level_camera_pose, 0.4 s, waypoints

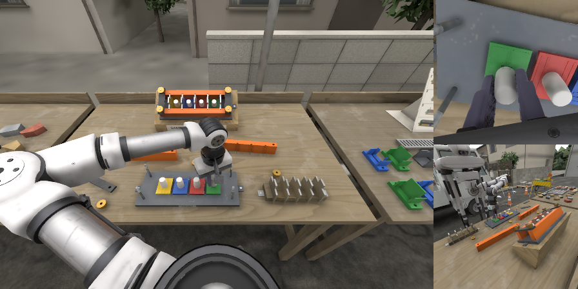R -11 513 333, 0 100 0, -91 0 -42, 23. Base. Head 0 45. Camera 572, 0 71 71, 100 0 0
R497628333500600500409500458023 B500500500 E500500

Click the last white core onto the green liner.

R497632333500600499409500458000
